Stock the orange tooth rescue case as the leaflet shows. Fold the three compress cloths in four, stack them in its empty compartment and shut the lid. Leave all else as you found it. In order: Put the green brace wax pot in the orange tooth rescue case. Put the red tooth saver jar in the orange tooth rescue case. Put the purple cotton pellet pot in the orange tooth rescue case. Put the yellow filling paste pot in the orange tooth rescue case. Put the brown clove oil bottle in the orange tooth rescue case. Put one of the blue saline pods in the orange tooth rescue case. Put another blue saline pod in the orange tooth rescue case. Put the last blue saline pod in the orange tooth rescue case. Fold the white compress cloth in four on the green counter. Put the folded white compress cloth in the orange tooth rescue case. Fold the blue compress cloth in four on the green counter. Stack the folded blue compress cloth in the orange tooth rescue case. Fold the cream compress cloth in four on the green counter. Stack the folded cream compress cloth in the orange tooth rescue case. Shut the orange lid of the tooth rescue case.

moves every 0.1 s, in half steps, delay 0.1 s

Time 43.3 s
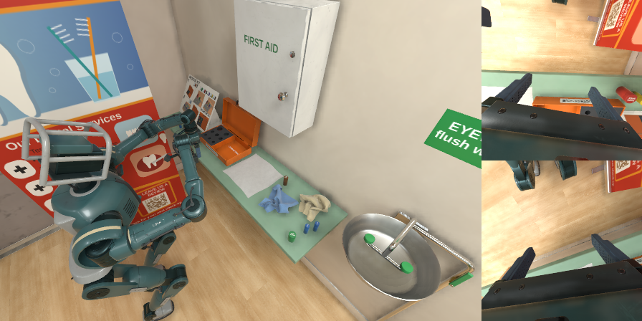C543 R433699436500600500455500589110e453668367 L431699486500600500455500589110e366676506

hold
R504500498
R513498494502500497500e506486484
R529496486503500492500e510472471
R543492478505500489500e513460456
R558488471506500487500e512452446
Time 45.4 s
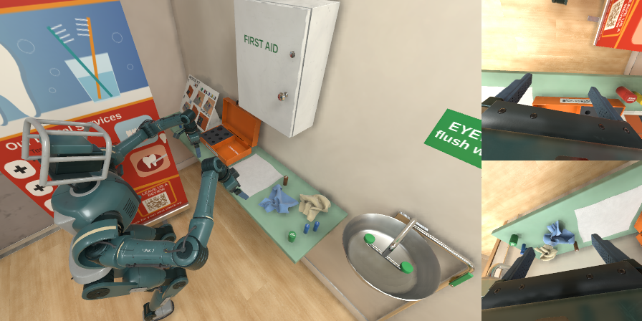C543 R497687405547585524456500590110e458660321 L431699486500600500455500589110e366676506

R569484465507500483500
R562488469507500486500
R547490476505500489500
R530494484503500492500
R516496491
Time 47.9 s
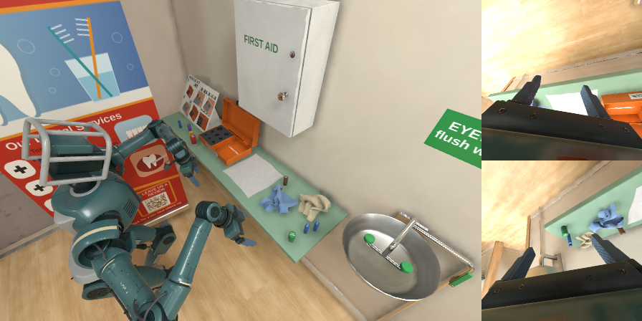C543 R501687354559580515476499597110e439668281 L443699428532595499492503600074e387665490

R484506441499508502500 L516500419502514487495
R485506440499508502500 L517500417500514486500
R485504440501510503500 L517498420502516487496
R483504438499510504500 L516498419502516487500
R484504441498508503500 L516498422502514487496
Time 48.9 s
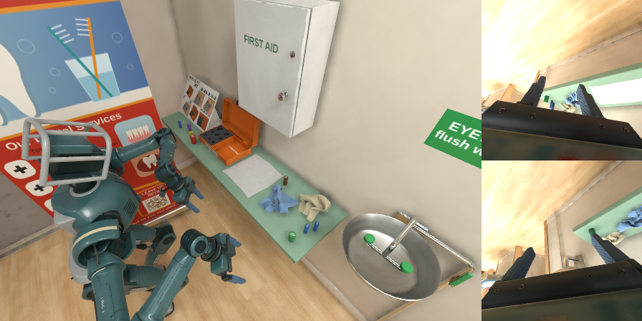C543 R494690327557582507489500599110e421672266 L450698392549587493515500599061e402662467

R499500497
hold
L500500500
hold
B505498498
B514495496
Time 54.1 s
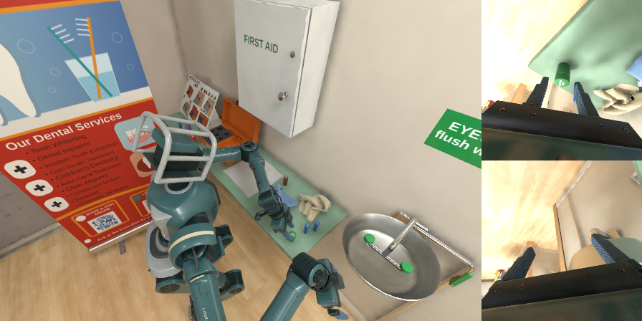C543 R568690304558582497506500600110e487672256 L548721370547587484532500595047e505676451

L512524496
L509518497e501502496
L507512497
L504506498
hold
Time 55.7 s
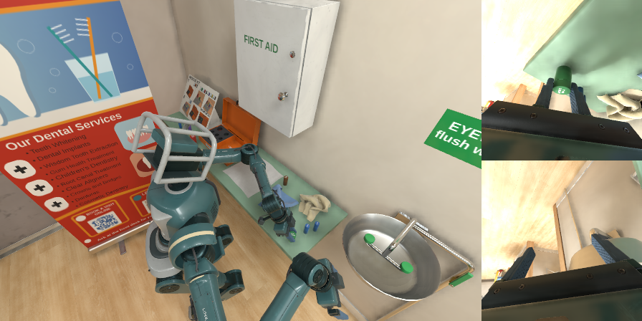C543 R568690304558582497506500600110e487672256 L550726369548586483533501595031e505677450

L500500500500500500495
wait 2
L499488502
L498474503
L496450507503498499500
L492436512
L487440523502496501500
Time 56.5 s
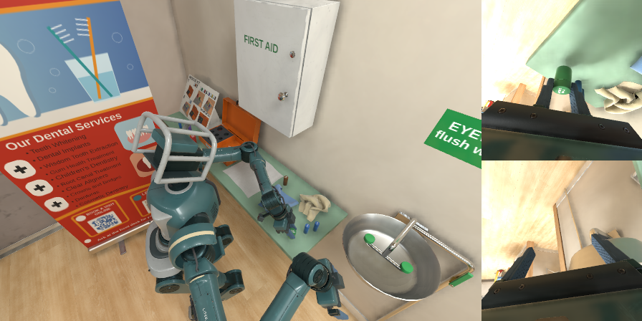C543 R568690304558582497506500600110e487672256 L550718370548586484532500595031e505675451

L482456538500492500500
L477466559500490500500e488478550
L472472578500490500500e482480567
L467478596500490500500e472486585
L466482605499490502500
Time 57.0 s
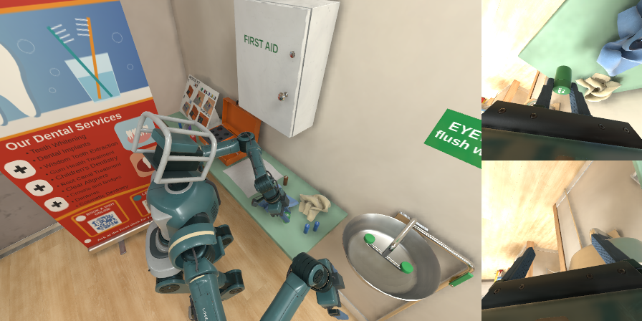C543 R568690304558582497506500600110e487672256 L543707387549586488524500597031e500667466

L466486612501488503500
L463490613502488501500
L464494608502488501500
L465496602502486501500e438498581
L469498597502482501500e437496573
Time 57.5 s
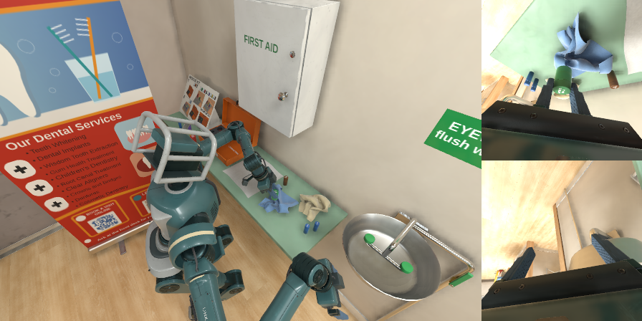C543 R568690304558582497506500600110e487672256 L533704415550586494513500599031e486668490

L470498598500480500500
L472498596500480500500
L472498596499482502500
L472498596501482503500
L470498598502480501500
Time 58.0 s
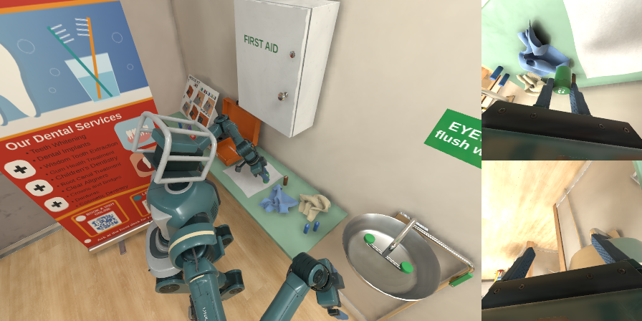C543 R568690304558582497506500600110e487672256 L525704441550587502496500600031e466669507

L469498597500480500500
L469498597500480500500e405502538
L467498596500482500500e405500528
L467498593502482501500e404504525
L464498594500480500500e406506514
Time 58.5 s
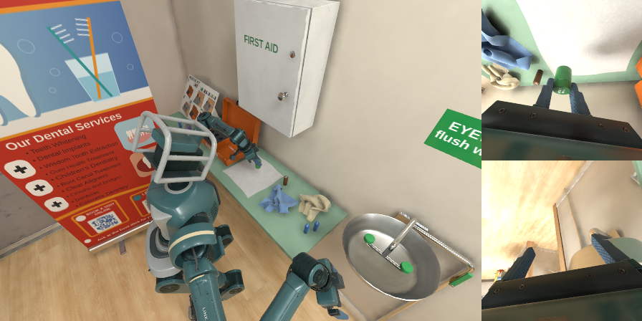C543 R568690304558582497506500600110e487672256 L516703466549587510479500598031e441671516

L462498593500480500500e408506508
L459500590500480500500e407506503
L456500588502482501500
L453500589502482501500
L451500588500482500500
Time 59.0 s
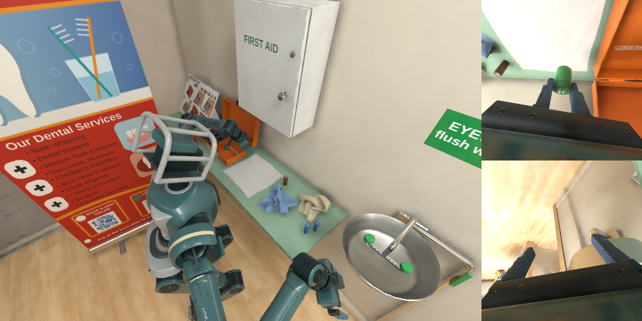C543 R568690304558582497506500600110e487672256 L506703488547587518464500593031e421672517

L451500585501482498500
L451502585501482498500
L449502586500482500500
L448502585500484500500
L448502585500484500500
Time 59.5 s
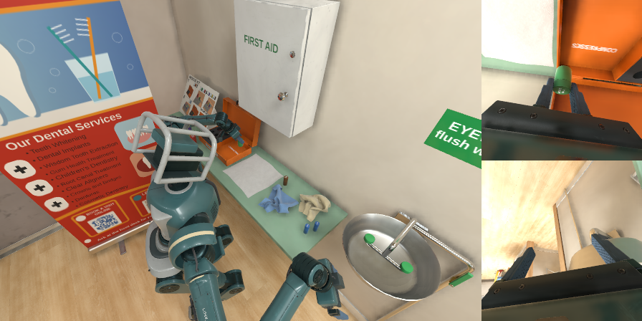C543 R568690304558582497506500600110e487672256 L491703513544586526448500586031e395673510

L446502584500482500500e451506477
L446504584500482500500e458508477
L446504584502482501500e462506477
L446504584502482501500e467502481
L446504581500484500500e472502481
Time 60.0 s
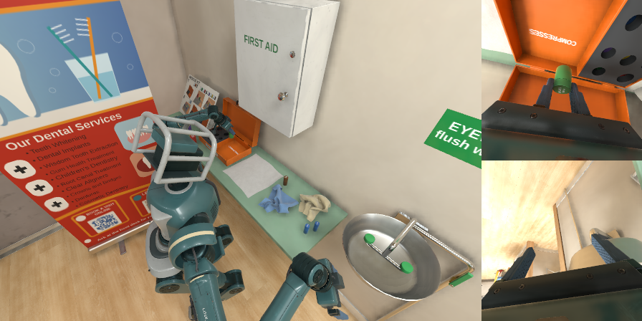C543 R568690304558582497506500600110e487672256 L477704535539586533435500576030e384674503

L447504575500486500500e477500484
L455502564500486500500e483502489
L468502544500490500500e491500492
L479502527500494500500e493500496
L491500513e497502498
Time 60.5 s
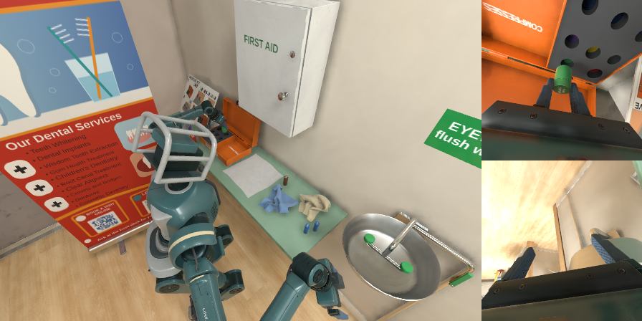C543 R568689304558582497506500600110e487672256 L466705550536586536428501569030e380674501

L497500505502498501500
hold
hold
L503504499
L505510503
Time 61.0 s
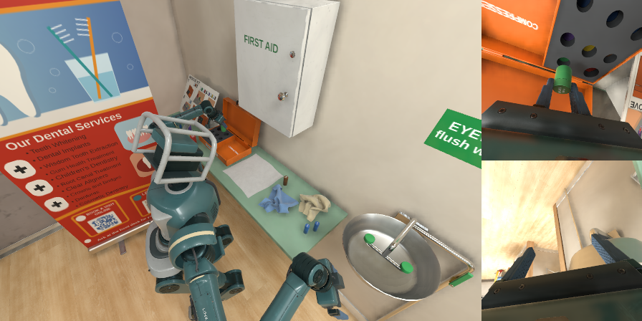C543 R568690304558582497506500600110e487672256 L466705551535586537427500569030e380674501

L507518504
L507522507502500501500
L510524507
L510522507502502501500
L508518506
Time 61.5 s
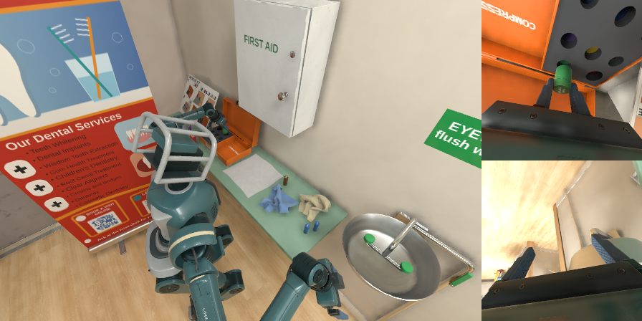C543 R568690304558582497506500600110e487672256 L468711552534586537428499569030e382674502

L505512503502500501500
L503506502
hold
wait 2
L498500499
L495500497
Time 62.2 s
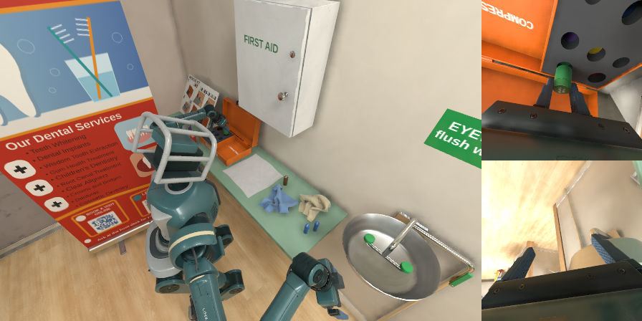C543 R568690304558582497506500600110e487672256 L469713553534586538428498569030e382674502

hold
L498502499
L501504498
L500508500
L500508500
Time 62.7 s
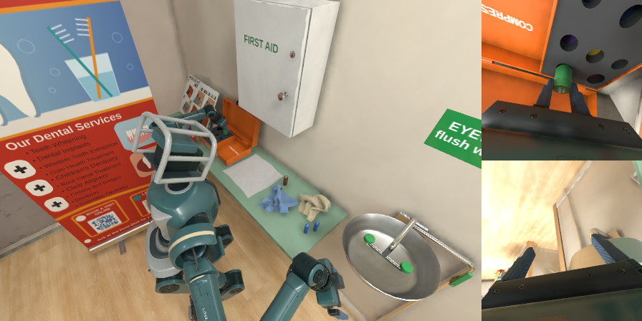C543 R568690304558582497506500600110e487672256 L469713552534586538428498569030e382674502

L500508500
L500508500
L500510500
L500514500
L500500500
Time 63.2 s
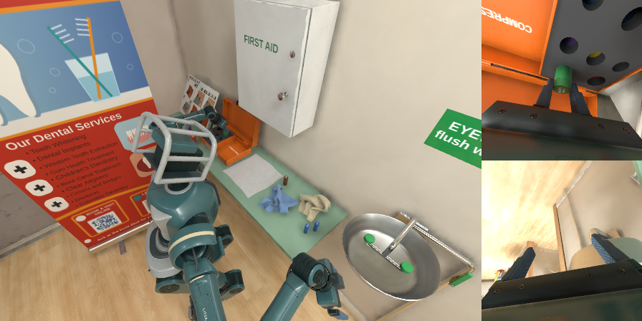C543 R568690304558582497506500600110e487672256 L469714552534586538428498569030e382673502

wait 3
L500500500
hold
hold
L499498502
L501496503
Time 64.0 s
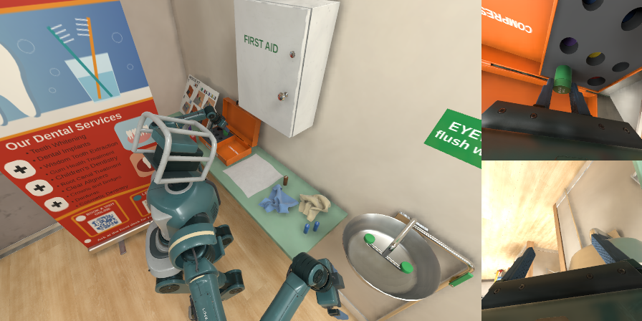C543 R568690304558582497506500600110e487672256 L468714552534586538428498569030e382673502

L502496504
L505498503
L503500502
L500502500
L500506500
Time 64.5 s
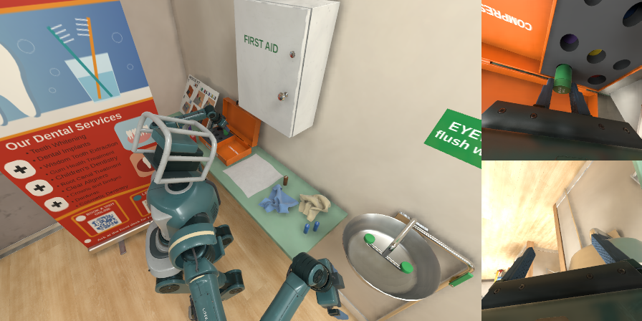C543 R568690304558582497506500600110e487672256 L469714553534586538428498569030e382673502

L500508500
L500510500
L500510500
L500508500
L500508500
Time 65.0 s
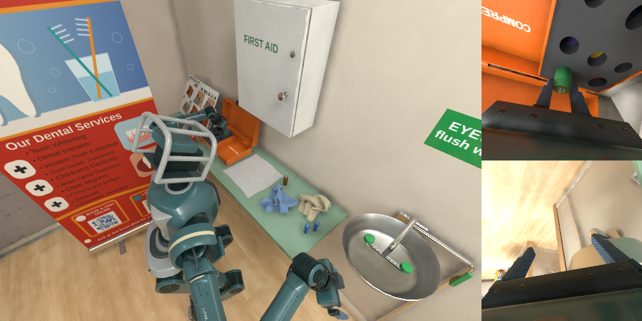C543 R568690304558582497506500600110e487672256 L469716553534586538428498569030e382673502

L498508499
L498508499
L500508500
L500510500
L500510500
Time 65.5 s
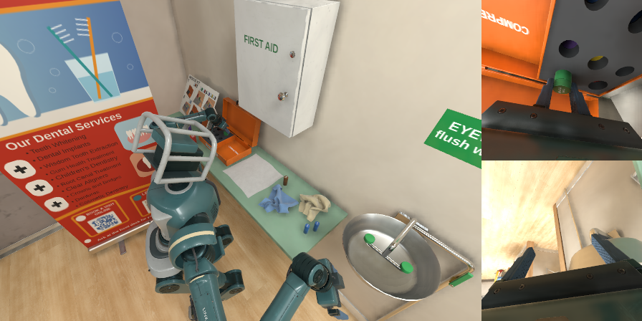C543 R568690304558582497506500600110e487672256 L469718553534586538428498569030e382673502

L500508500
L500508500
L500508500
hold
hold
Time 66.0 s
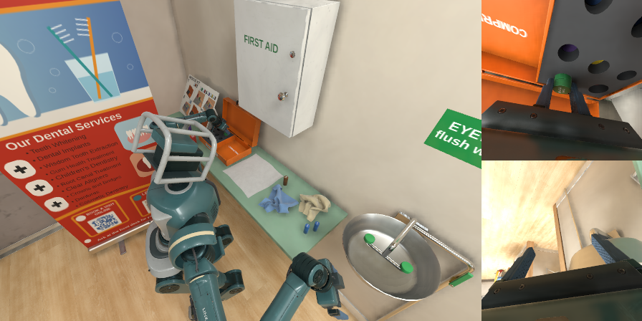C543 R568690304558582497506500600110e487672256 L469720553534586538428498569030e382673502

L500500500
hold
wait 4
L500502500500500500515
L500502500500500500514
hold
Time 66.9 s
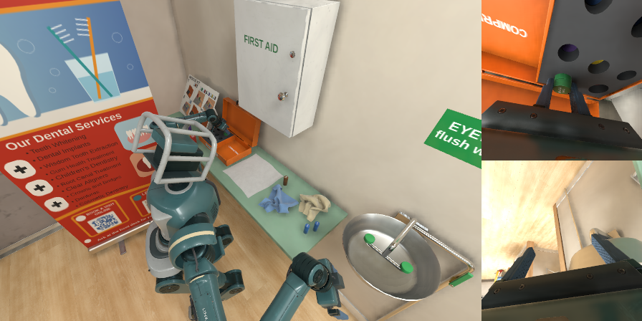C543 R568690304558582497506500600110e487672256 L469720553534586538428498569038e382673502

hold
hold
hold
L500488500
L500476500500500500503
L500460500
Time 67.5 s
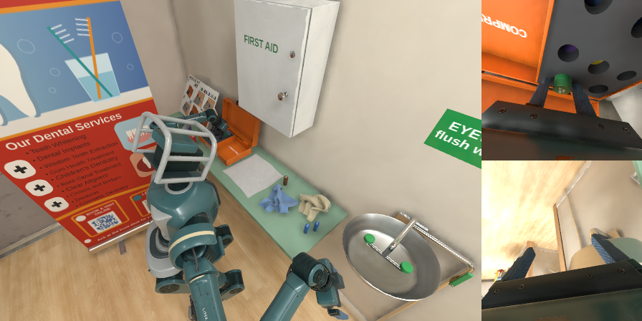C543 R568690304558582497506500600110e487672256 L469719553534586538428498569044e382673502

L498448499500500500503
L488452497496496502500
L474464495492492504500
L448476492491488506500
L424482488491486506504
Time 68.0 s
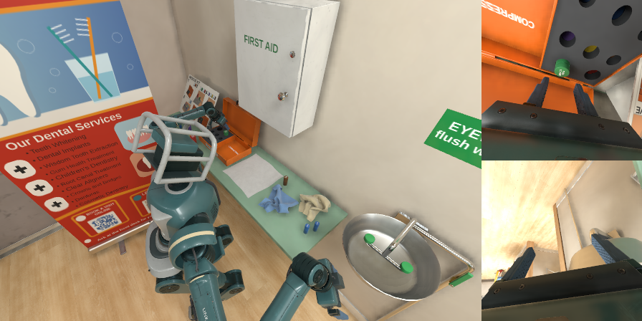C543 R568690304558582497506500600110e487672256 L465708552531588536425499566049e380672501

L407486484488484507500e452506461
L403490483488486507500
L406498485490488508500
L411502489490488508500
L419508492491490506500
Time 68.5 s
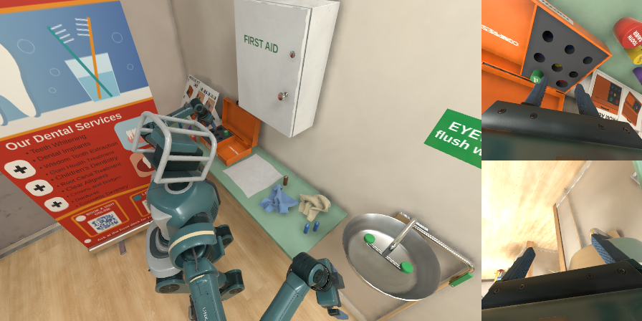C543 R568690304558582497506500600110e487672256 L443705548522592532418500557053e370673491

L422516494491492506500e471506464
L423524497492494504500
L425530498492494504500
L432532498492494504500
L442530500492494504500
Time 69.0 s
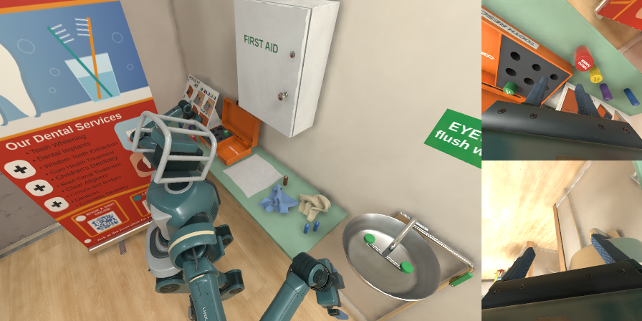C543 R568690304558582497506500600110e487672256 L421711547515596525414500551053e361674479

L458522501495496504500
L476514501498498503500
L487508501
hold
L500500500
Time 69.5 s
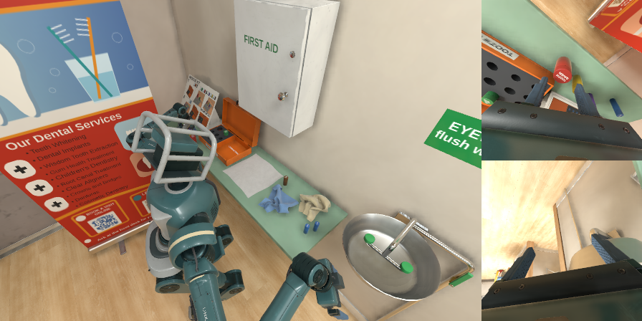C543 R568690304558582497506500600110e487672256 L413715547513597523413500549053e360674477

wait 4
L503500499
hold
hold
hold
L500506500
L500512500
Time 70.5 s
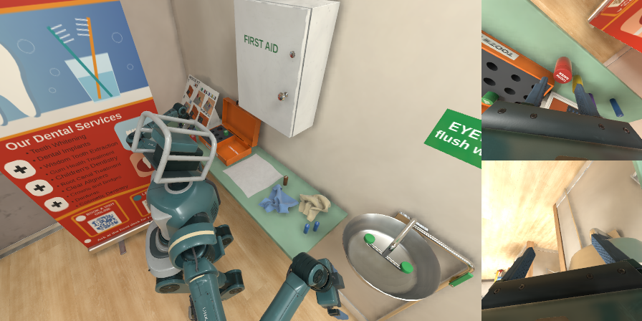C543 R568690304558582497506500600110e487672256 L413715547512597523413500549053e360674477

L498522499e498512496
L499528497500498500497e499516497
L499532497
L499530497
L499524497
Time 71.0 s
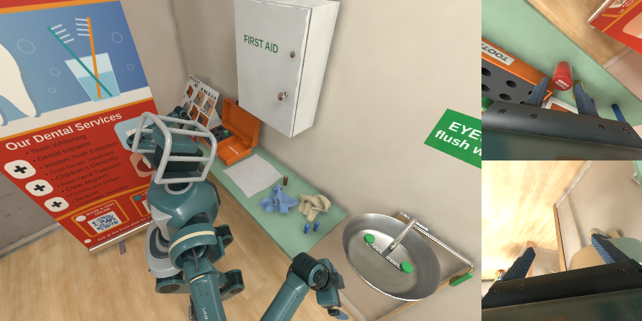C543 R568689304558582497506500600110e487672256 L413722546512597523412500548050e359676476

L500516500
hold
hold
hold
L500500500500500500495
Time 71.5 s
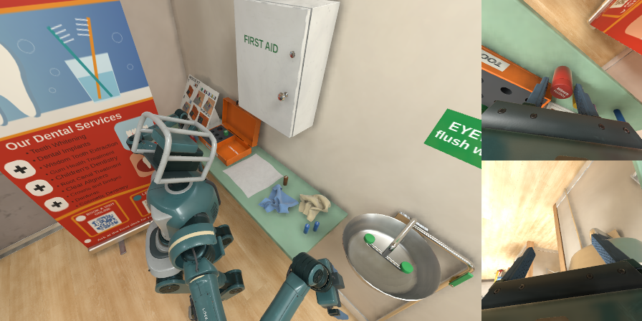C543 R568690304558582497506500600110e487672256 L413725546512597523412500548050e359677476

hold
L500500500500500500495
hold
L500500500500500500495
hold
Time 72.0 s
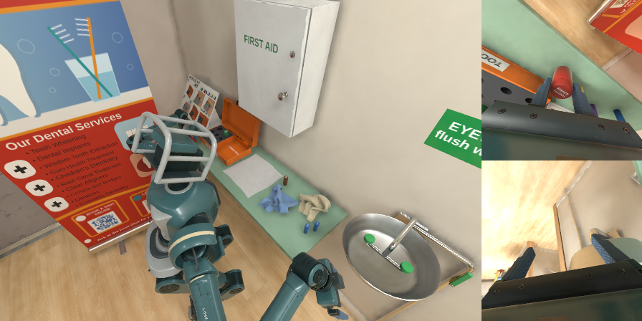C543 R568690304558582497506500600110e487672256 L413725546512597523412500548037e359677476

L500500500500500500495
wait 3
L500490500
L500476500
L500454500
L500438500
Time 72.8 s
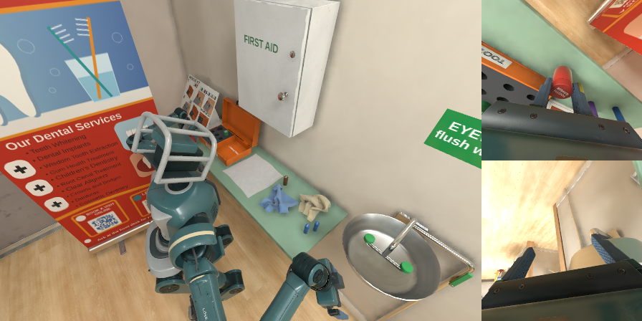C543 R568690304558582497506500600110e487672256 L413720546512597523412500548037e359675476

L501436498
L507446500498498499500
L529460510500494500500e515492527
L553472521500490500500
L577480530500488500500
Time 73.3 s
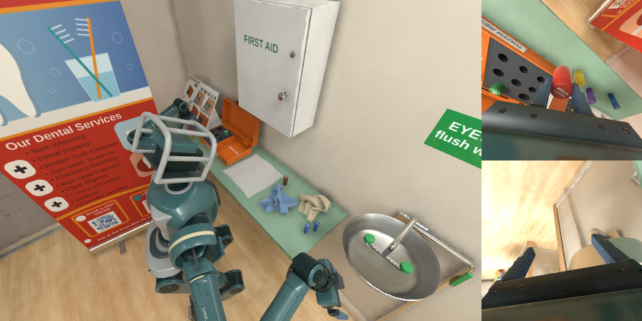C543 R568690304558582497506500600110e487672256 L417707547512597523411500545037e361672479

L588484535500488500500
L589490540500488500500
L584496544501488498500
L583502548501488498500
L584504551500488500500
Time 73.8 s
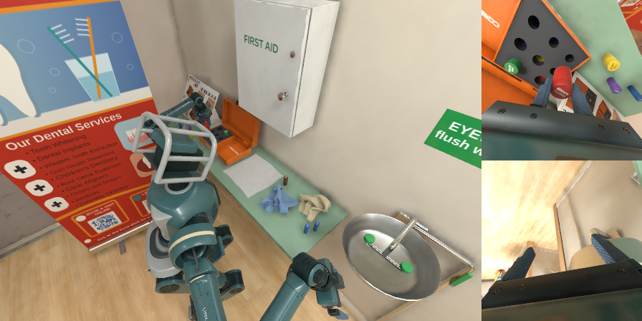C543 R568690304558582497506500600110e487672256 L441705559509597524406501534037e380668500

L579508551502488501500
L568512543503488499500
L542516528503490499500
L519520515501492498500
L504524505
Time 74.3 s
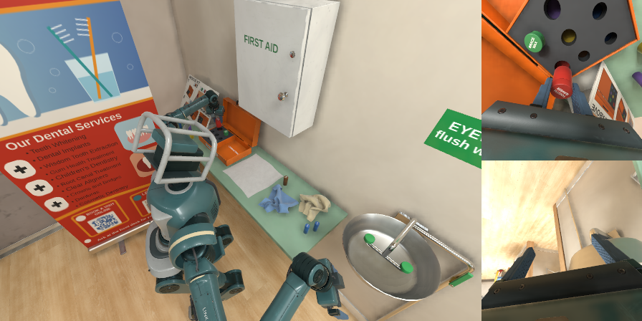C543 R568690304558582497506500600110e487672256 L456708569507597525403500524037e394670509

L500522500
L500514500
hold
hold
hold
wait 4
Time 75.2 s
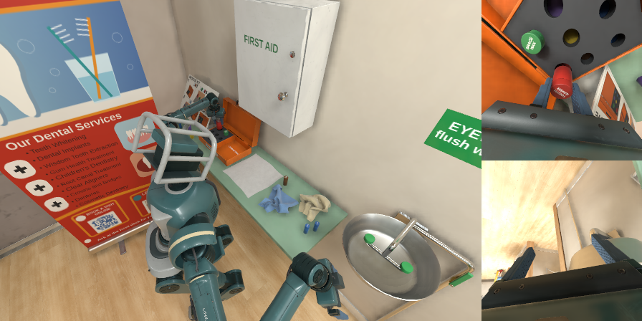C543 R568690304558582497506500600110e487672256 L456711569507597525403501524037e394669509

L500502500
L500506500
L500508500
L500508500
L500510500
L500510500
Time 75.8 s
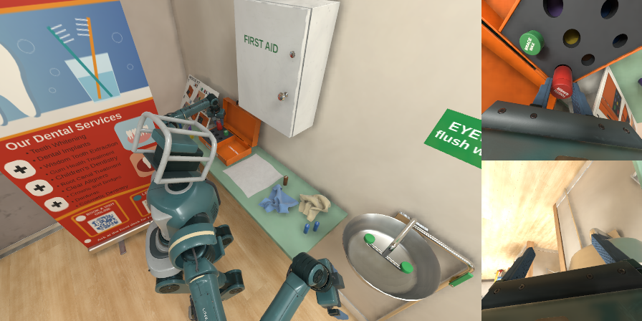C543 R568690304558582497506500600110e487672256 L456713569507597525403501524037e394669509

L500508500
L500508500
L500508500
L500508500
L500508500
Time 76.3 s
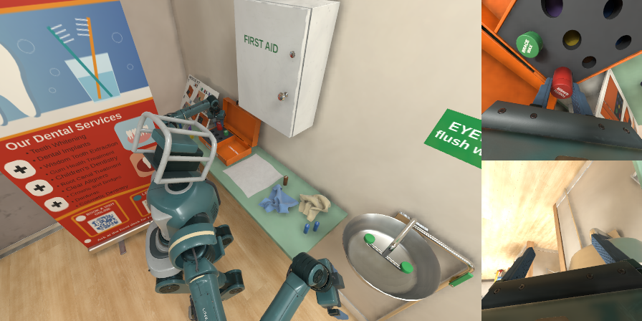C543 R568690304558582497506500600110e487672256 L456716569507597525403501524037e394669509

L500510500
L498510499
L498508499
L500508500
L502508501
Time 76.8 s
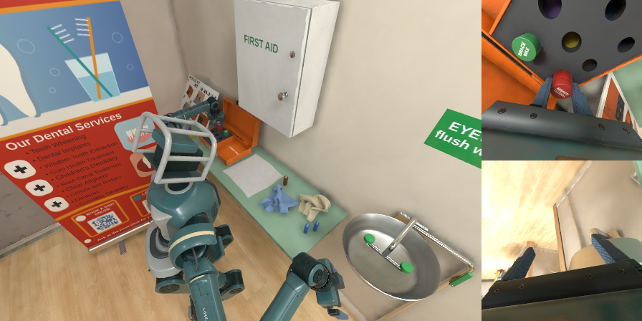C543 R568690304558582497506500600110e487672256 L456718569507597525403501524037e393669509

L500508500e501510503
L500508500e502508501
L500510500
L500500500
hold
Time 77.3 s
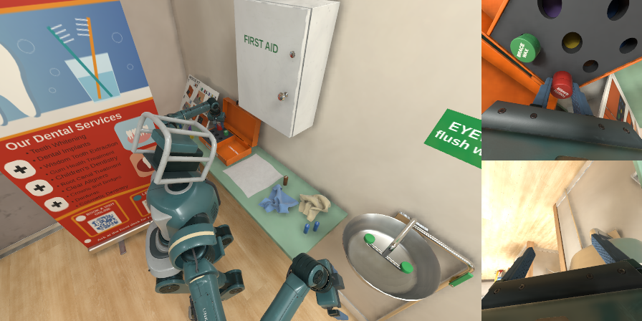C543 R568690304558582497506500600110e487672256 L456719569507596525403500524037e393670509

hold
hold
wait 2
L500500500500500500514
hold
hold
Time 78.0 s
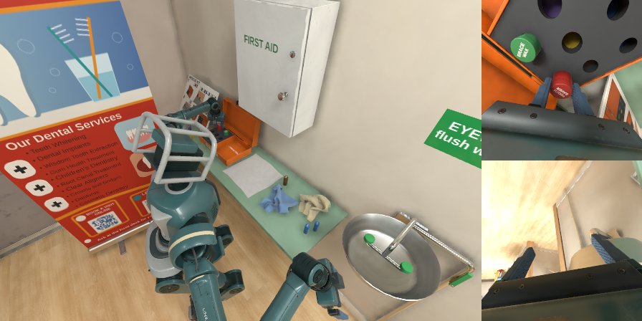C543 R568690304558582497506500600110e487672256 L456719569507597525403501524044e393670509

hold
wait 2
L500490500
L500476500
L500458500
L497446501
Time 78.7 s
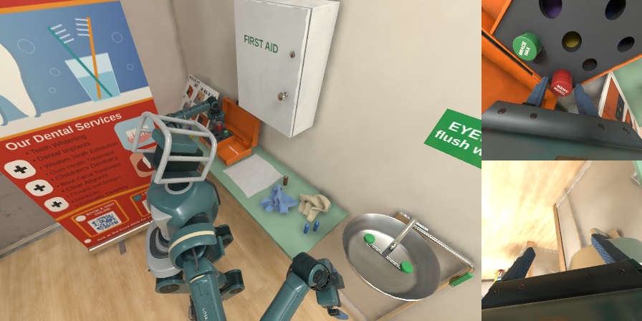C543 R568690304558582497506500600110e487672256 L456717569507597525403501524051e393670509

L483452496504494501500
L465466491507486500500
L435476485510482499500
L411480479510482499500e426494453
L400486481510482499500e426500448
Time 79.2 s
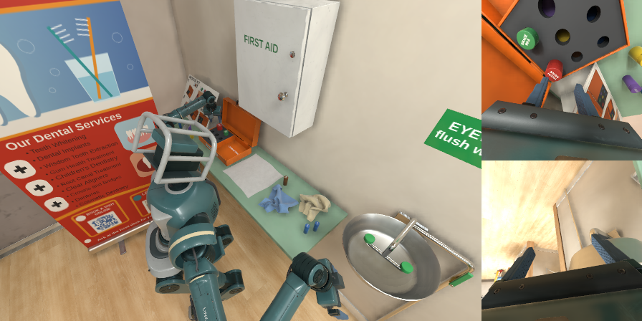C543 R568690304558582497506500600110e487672256 L448706567505595530401500516051e388669506

L402492488510480499497
L413498500509480501500
R500500500 L423502511509480501500
L430510523509478501500
L428518532511478502497
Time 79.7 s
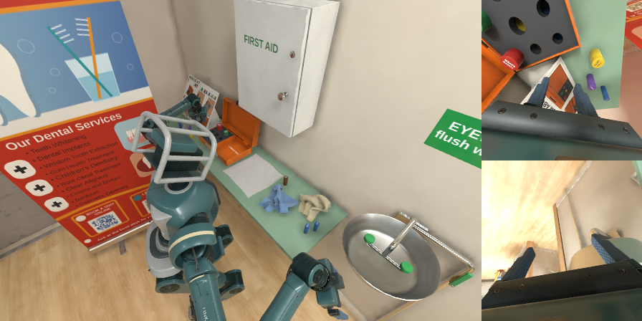C543 R568690304558582497506500600110e487672256 L424704565499592539400499498048e372668493

L426526539511478502500
L427530545511478502500
L434532548509480501500e497514498
L446530545509482501500
L462524535507488500500
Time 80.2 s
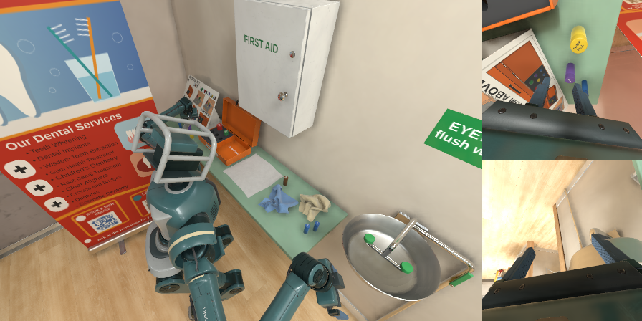C543 R568689304558582497506500600110e487671256 L404712577488588546403499477045e369670490

L477514523504492501497
L489506512502496501497
hold
hold
hold
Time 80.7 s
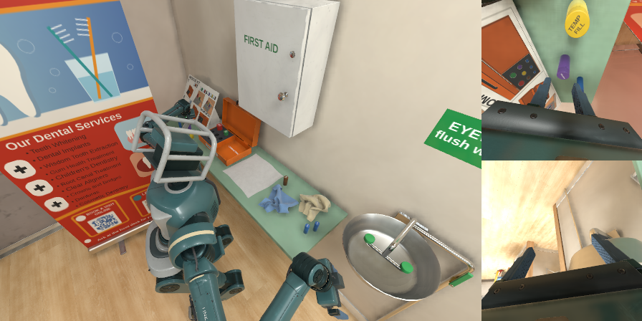C543 R568690304558582497506500600110e487671256 L399715581485587548404499472042e369670490

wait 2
L502504501
L502508501
L502516501
L499522502501500498497
L499524502
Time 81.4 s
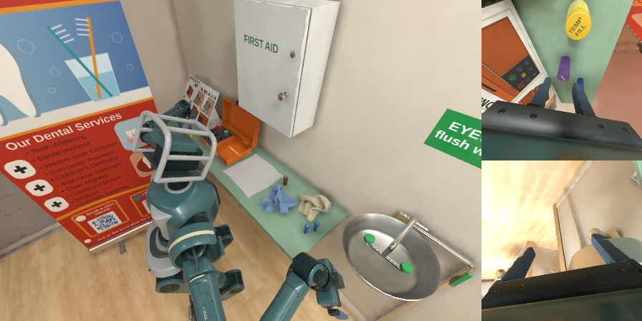C543 R568689304558582497506500600110e487671256 L400717581485587548404499472042e369671490

L499524502
L501524503
L501524503
L501518503
L499512502
